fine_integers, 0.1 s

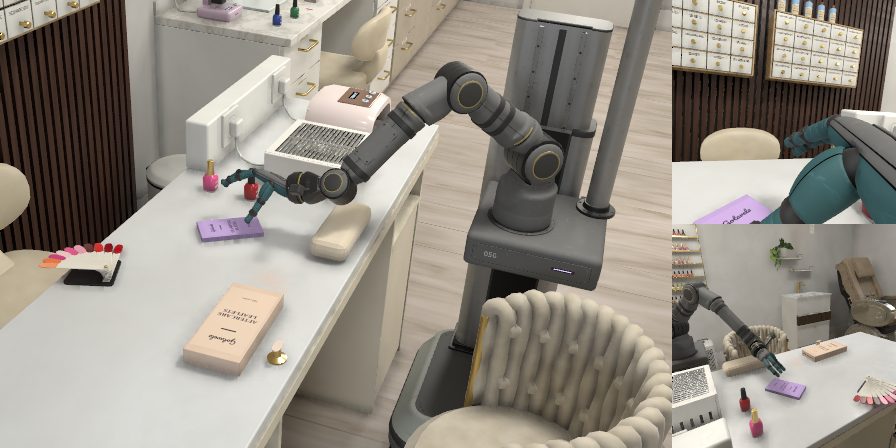R 379 -555 74, 44 -66 -60, -54 -73 41, 81, tips 13 -12 103, 18 90 104, 4 91 105. Camera 1766 65 906, -83 -24 -50, -32 95 7
37885,-55492,7444,23123,-5133,8473,8060,1259,-1233,10253,1760,9020,10380,358,9084,10489

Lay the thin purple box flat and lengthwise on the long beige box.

37799,-55292,6389,22575,-8996,9662,8060,1267,-1166,10261,1760,9086,10353,358,9105,10486
